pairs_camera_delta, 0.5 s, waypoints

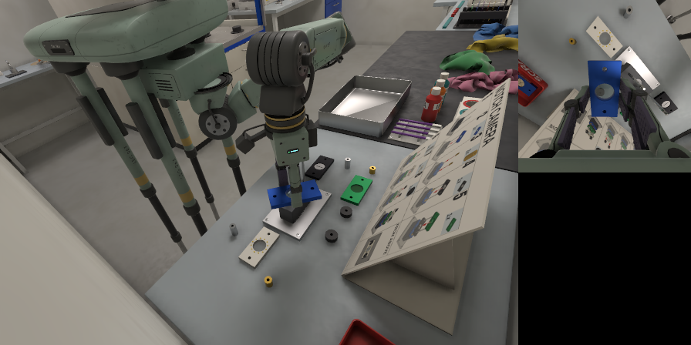R 66 31 510, 16 75 64, -13 -62 77, 47. Base. Camera 532, -16 -75 -64

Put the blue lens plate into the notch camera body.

position x=+8 y=-70 z=+61 rotation rx=-6.7 ry=-32.9 rz=-28.0 grip=-9 | base forward=+0 left=+0 turn_left=+0.0
